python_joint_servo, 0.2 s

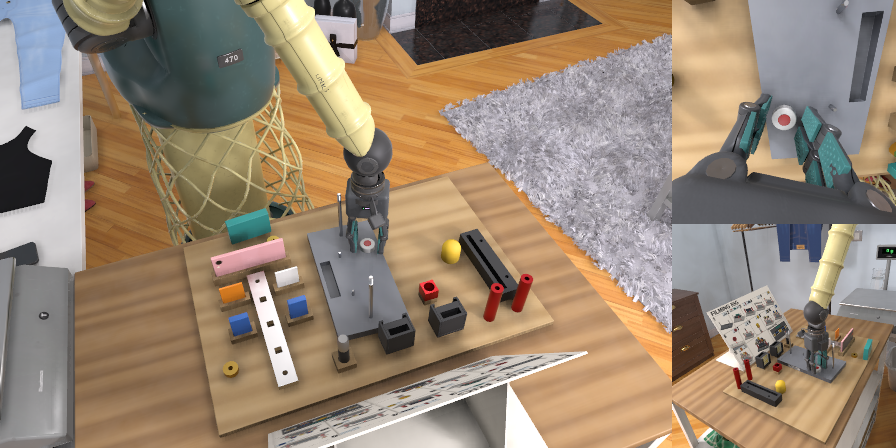R joints 130 -9 25 108 -33 -26 93, 642 55 57, 0 0 -100, -64 -77 0, 43. Torso joints 655. Base. Camera 1250 -379 894, -59 35 -73, 55 83 -4
arm.servo_j([2.269, -0.159, 0.444, 1.891, -0.577, -0.457, 1.628])
arm.gripper.move(0.043)
torso.move(0.655)
base.move(0.000, 0.000, 0.000)

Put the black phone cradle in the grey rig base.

arm.servo_j([2.279, -0.149, 0.465, 1.871, -0.570, -0.498, 1.605])
